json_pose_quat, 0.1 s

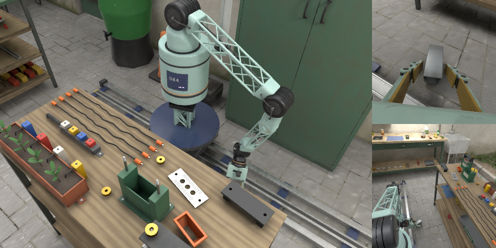R 411 433 66, 64 1 -77, 1 -100 0, 78. Base. Camera 1393 453 1695, -67 -21 -71, -31 95 0
{"arm": {"position": [0.411, 0.433, 0.066], "rotation": [0.002, -0.940, -0.007, -0.341], "gripper": 0.078}, "base": [0.000, 0.000, 0.000]}

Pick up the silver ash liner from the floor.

{"arm": {"gripper": 0.038}}
